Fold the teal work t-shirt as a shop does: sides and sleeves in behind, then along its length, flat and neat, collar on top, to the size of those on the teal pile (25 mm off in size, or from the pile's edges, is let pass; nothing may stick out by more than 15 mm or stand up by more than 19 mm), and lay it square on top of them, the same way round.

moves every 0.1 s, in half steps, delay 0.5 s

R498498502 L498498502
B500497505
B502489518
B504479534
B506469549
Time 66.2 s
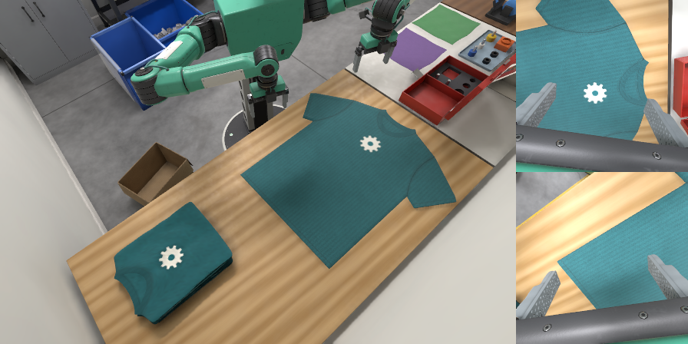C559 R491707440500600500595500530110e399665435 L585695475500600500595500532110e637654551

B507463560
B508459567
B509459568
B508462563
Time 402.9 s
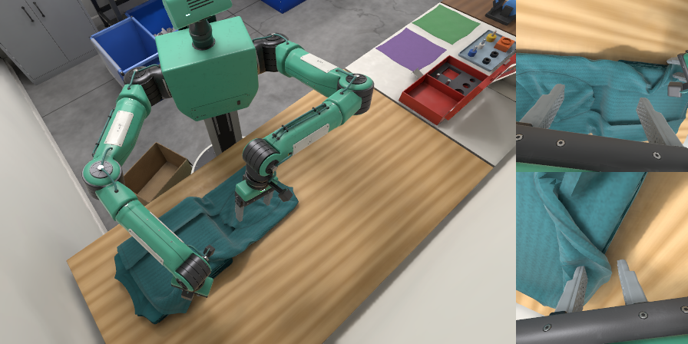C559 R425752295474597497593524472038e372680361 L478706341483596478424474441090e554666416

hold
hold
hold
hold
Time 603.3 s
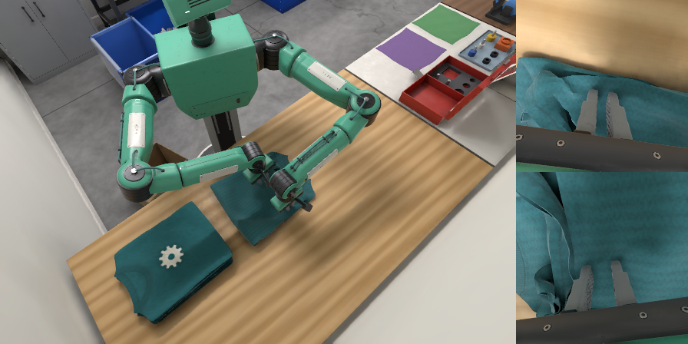C559 R483765400512599510424516437024e393688361 L508767371512599509423515438012e569696427

R504508506498500504500 L506508508500500502500
R504508506498500504506 L506508508498500502506
R504506506 L508506508
R504506504498500502507 L506506506500498502507
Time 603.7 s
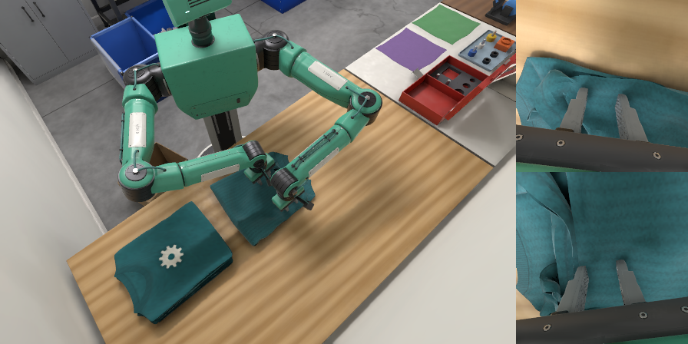C559 R484765401512599510424516437036e394688362 L510766373512599509423515438036e570696429

R506506506 L506506506
R504506506500500500506 L506508506500500500506
R504506506500500500500 L508506508500500500500
R504506504498500500506 L506506508500500500506
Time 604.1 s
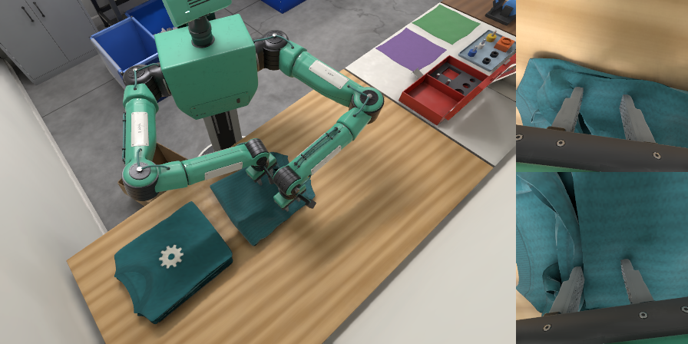C559 R485764402509599508423513437047e397688362 L511766373510599507423512438047e572696431

R506506506500500500500 L506506508500500500500
R504506506500500500506 L506506506500500500507
R504506506500500500500 L508506506
R504506504500502500506 L506508506500500500506
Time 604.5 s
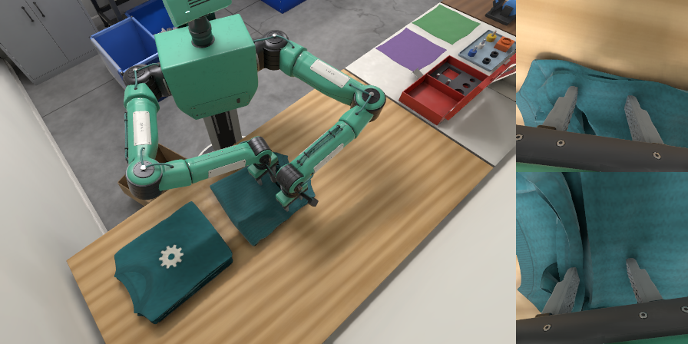C559 R486764403508599507423511437060e400687363 L512766374508599506423510437060e574696433

R504506506500502500500 L506506508
R504506506500500500506 L506506506500500500506
R506506506500498500500 L508506506
R504506504500500500506 L506506506502498500506
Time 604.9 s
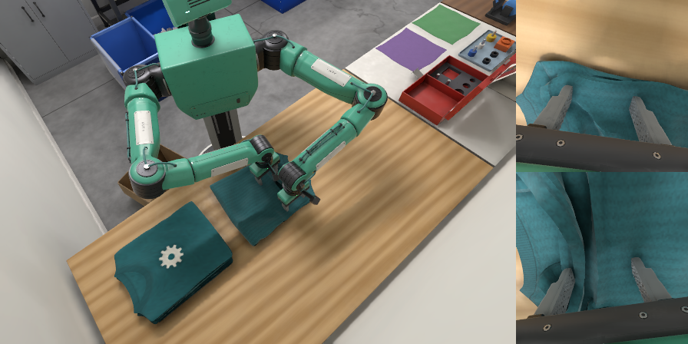C559 R488764404507600506423509437072e402687363 L513766375507600505422508437072e576697435

R504506506500500500500 L506508508502498500500
R504506506500500500506 L506508506500500500506
R506506506 L508506508
R504506506500500498506 L506506508500500498506
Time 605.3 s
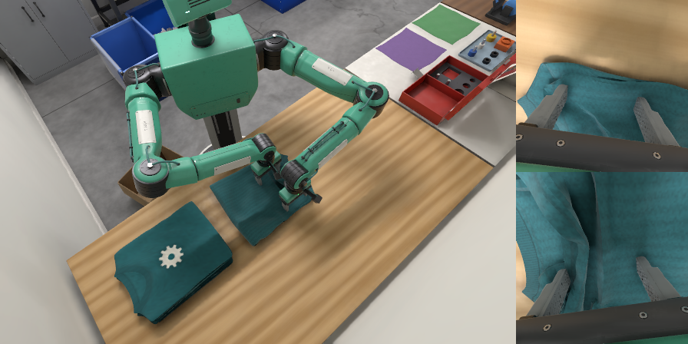C559 R489765405505600505423507437084e405686364 L514766376505600504422506437084e578697437

R504506506500500498500 L506508508
R504506504500500500506 L506508506502500500506
R506506506 L508506508
R504506506 L506508506502500498500
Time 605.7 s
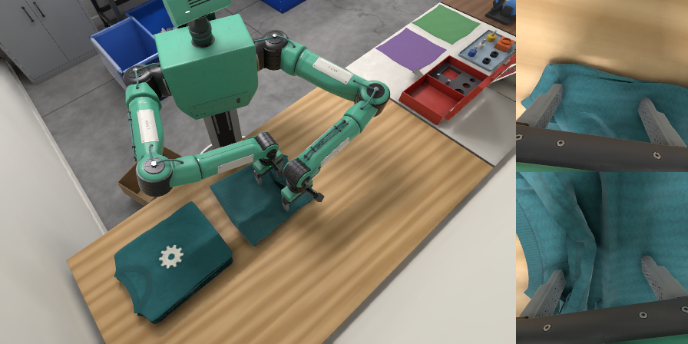C559 R490765406503600503423505437095e407686365 L515766377503600503422504437096e579697439

L504508506
R502506504
hold
hold
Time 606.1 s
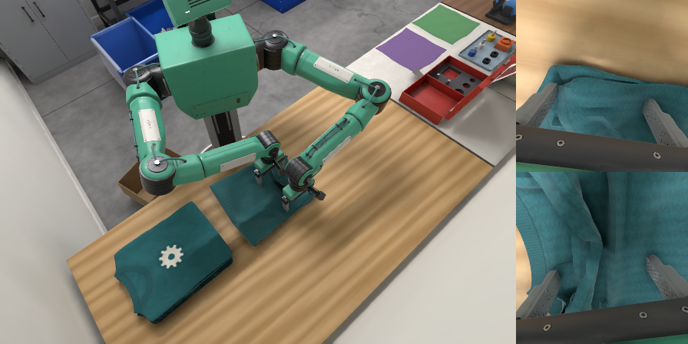C559 R491765407502600502423503437107e410686365 L516767378502600502422503437108e580697441

hold
hold
R500492502 L502494504
R500478502 L502480504
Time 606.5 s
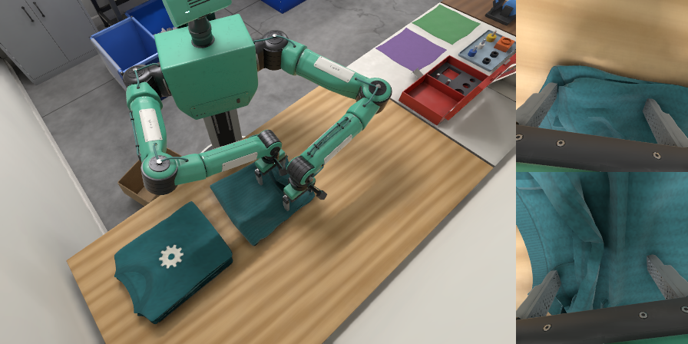C559 R491765407502600502423502437108e411686366 L517767379502600501422502437108e581697442

R498464504 L500462504
R494450508502500498460 L494446506502500496490
R483442515502500496460 L481438513502500496460
R468442526502502496460 L469438522502500496460
R458450532502502498478 L456444528502500496480
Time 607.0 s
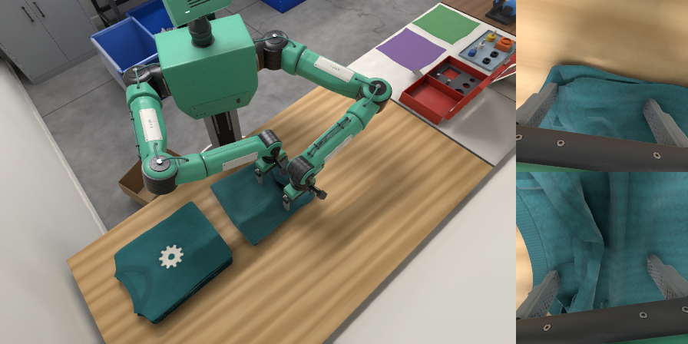C559 R492764407502600502423502437108e411685366 L517766379502600501422502437108e581697442

R456462535502500498500 L452456529
R462474532 L460470528e487482481
R470484526 L469480522502498500500
R483492515 L481490511
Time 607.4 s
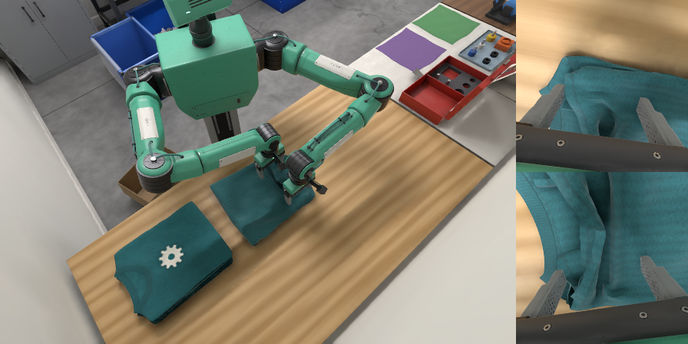C559 R490755409503600503423505437082e408681365 L516757380504600503422505437080e581693441

L494496504
hold
hold
R498498502
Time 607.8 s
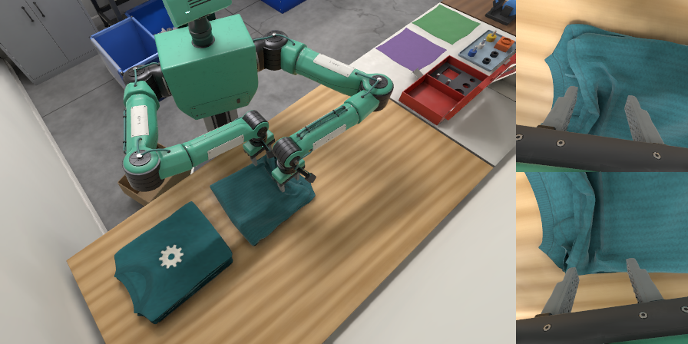C559 R482746415506600504423507437060e402676364 L507747386505600504422507437060e579688438

hold
hold
hold
L496500502
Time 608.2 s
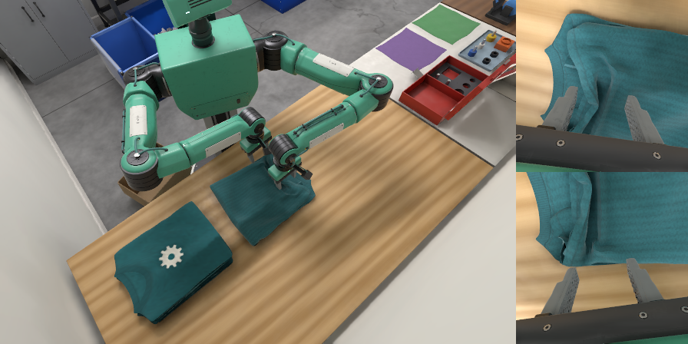C559 R480746417505600504422507437060e401675364 L505746387505600504423507437060e578687437

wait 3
R489500509500500500490 L492500502500500498480
R479502517 L484504501
R467504524 L476508503500502498500
R460510528 L468512506502502496500
R456520530502500496500 L457520514504502494500
R456528528504500494480 L449530521504500492472
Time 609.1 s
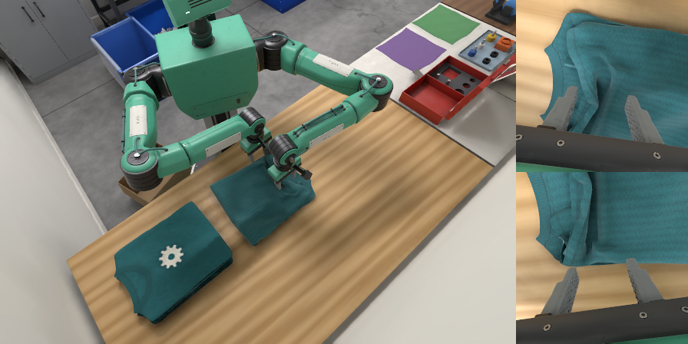C559 R480745417505600504422507437060e402675364 L505746387505600505423507437060e578687437

R459532520506500494500 L451540523504500492500
R469534514504500496500e471524490 L461546522506500494500
R479528511504500496500e478516495 L479548515504500496500
R490518505e482514495 L494546506
